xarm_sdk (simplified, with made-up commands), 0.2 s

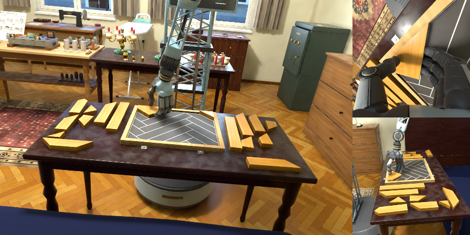R 389 -133 49, -20 -22 -96, 67 69 -29, 57, tips 0 -41 176, 30 40 178, 0 39 178, -30 39 178. Camera 1653 -26 612, -90 0 -43, -4 100 8
arm.set_servo_cartesian([389.4, -133.5, 49.4, -163.0, 0.5, 136.0])
arm.set_gripper_position(319)
arm.move_thumb(0.0, -40.9, 175.6)
arm.move_index(30.3, 39.5, 178.2)
arm.move_middle(0.0, 39.5, 178.2)
arm.move_ring(-30.3, 39.2, 177.9)

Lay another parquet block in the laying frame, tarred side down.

arm.set_servo_cartesian([389.7, -131.3, 57.2, -162.9, 0.5, 136.0])
arm.set_gripper_position(318)
arm.move_thumb(0.0, -40.9, 175.7)
arm.move_index(30.3, 38.7, 178.2)
arm.move_middle(0.0, 39.1, 178.2)
arm.move_ring(-30.3, 38.0, 177.9)
